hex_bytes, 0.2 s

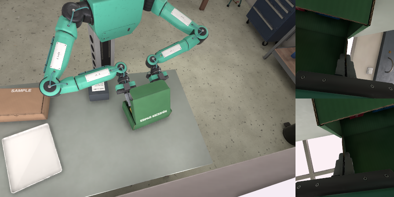R 60 911 503, 36 36 -86, 93 -3 38, 2. L 264 913 602, 44 35 -83, 87 4 49, 2. Base. Camera 1058, 15 85 51, 99 -17 0

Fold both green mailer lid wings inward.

88E7FE7F17E36C580CFFF89B80C7EA80E6CD7E4FFC800800800
